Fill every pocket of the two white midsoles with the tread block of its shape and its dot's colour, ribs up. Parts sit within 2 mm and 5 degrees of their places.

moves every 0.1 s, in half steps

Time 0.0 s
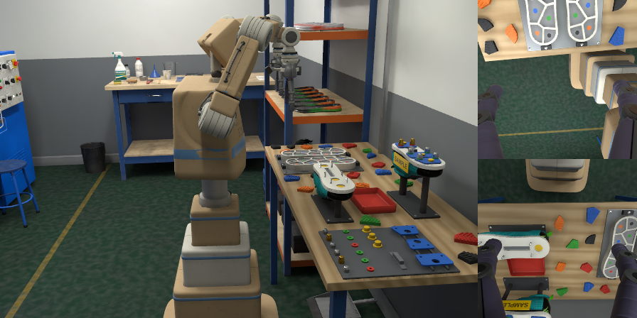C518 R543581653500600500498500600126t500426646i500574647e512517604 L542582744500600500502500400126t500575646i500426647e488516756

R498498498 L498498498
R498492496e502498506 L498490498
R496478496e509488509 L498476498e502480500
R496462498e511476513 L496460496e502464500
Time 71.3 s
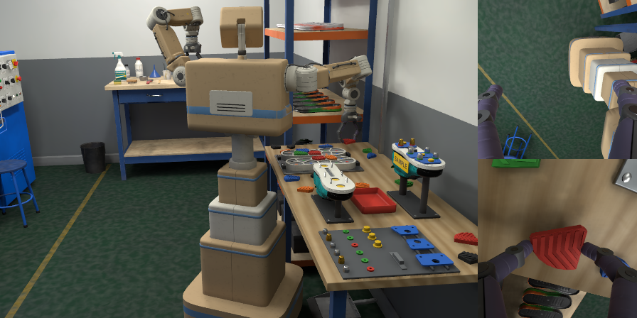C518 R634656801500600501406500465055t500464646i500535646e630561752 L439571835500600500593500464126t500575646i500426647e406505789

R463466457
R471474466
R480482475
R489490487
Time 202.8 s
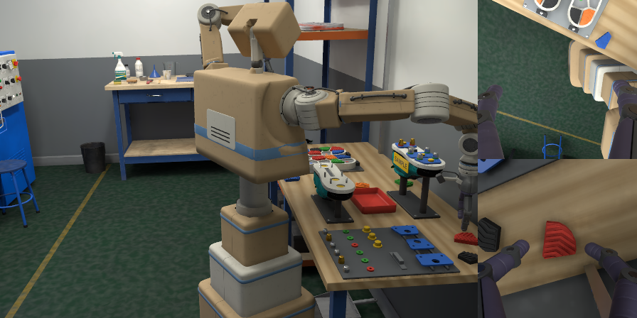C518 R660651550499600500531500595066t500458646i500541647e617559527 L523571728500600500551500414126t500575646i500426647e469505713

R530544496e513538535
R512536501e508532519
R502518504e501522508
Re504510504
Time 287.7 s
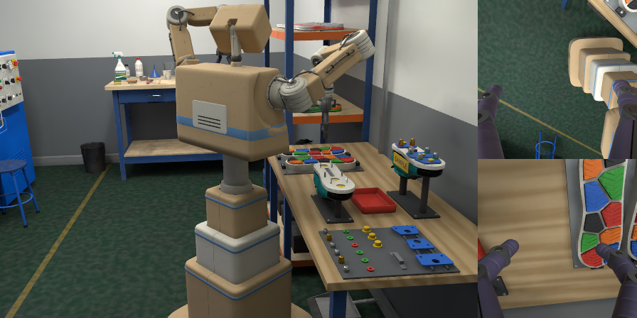C518 R585617695500600502508498600091t500446646i500553646e601532647 L481571779500600500569500427126t500575646i500426647e432505752

R529420438498490500500e493442428
R524432448498492500500e491456440
R519444458498494500500e493470454
R516458469e487474467
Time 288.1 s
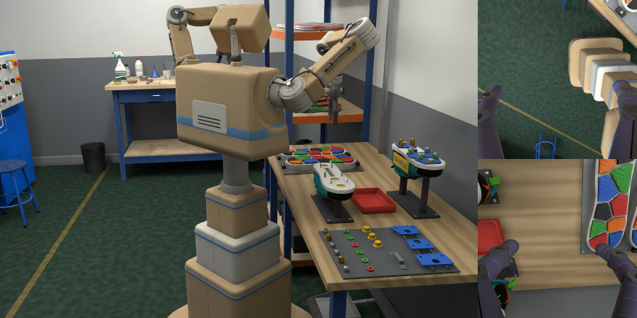C518 R590603685501600502502498600091t500446646i500553646e601522632 L481571779500600500569500427126t500575646i500426647e432505752

R510470477e484474477
R505482486498500500500e487484491
Re494494502
hold
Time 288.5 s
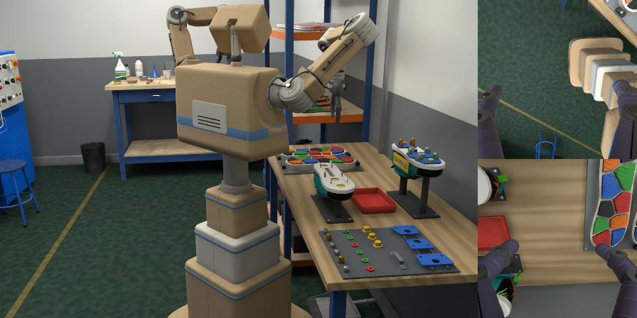C518 R592600683500600501502499600091t500446646i500553646e598518628 L481571779500600500569500427126t500575646i500426647e432505752

hold
hold
hold
hold
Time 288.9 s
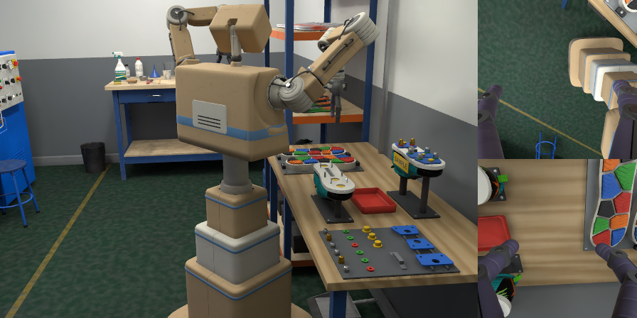C518 R592601683500600501502499600091t500446646i500553646e598518628 L481571779500600500569500427126t500575646i500426647e432505752

hold
hold
hold
hold
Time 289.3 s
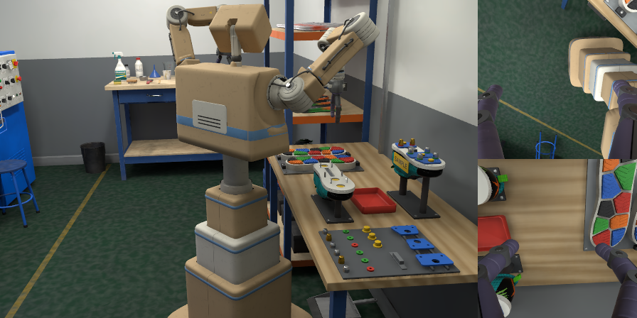C518 R592601683500600501502499600091t500446646i500553646e598518628 L481571779500600500569500427126t500575646i500426647e432505752

done
